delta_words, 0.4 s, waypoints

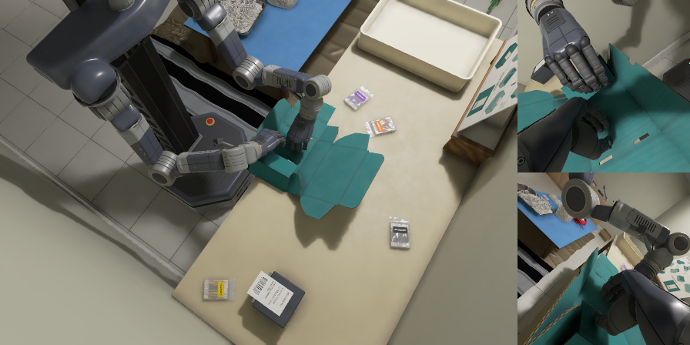R -41 1133 529, 24 97 6, 51 -18 84, 27, tips 15 28 124, 21 69 125, 4 70 126, -12 70 122, -27 72 109. L 54 1175 581, 7 99 11, 53 -13 84, 14, tips 15 -33 124, 21 -62 125, 4 -61 125, -13 -62 122, -28 -64 110. Base. Camera 1194, -7 93 36, 100 7 0

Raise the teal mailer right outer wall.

R up 30 near 10 tipaway 0 open 5t500495501i500500500m500500500l500500500 L left 3 down 12 away 2 tipaway 0 open 9t500500500i501482504m500499501r500500500l500499500 B501500500
